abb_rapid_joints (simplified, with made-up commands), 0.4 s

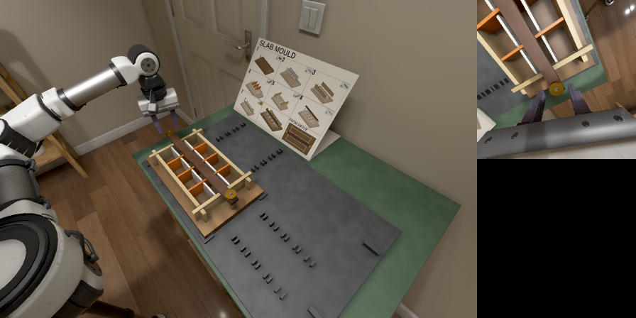R joints -98 95 79 101 83 99 102, 584 369 124, 1 0 -100, -96 28 -1, 44. Torso joints 600. Base. Camera 412 -240 596, 40 53 -74, 77 -64 -4
MoveAbsJ [-97.6,95.4,78.9,100.6,82.6,99.4,102.2], v10, fine, tool0;
g_MoveTo 44.1;
Set_torso [600.4];
Set_base [0.0,0.0,0.0];

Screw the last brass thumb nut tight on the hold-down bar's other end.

MoveAbsJ [-100.9,106.8,75.8,98.3,71.0,100.5,105.0], v300, fine, tool0;
Set_torso [602.5];
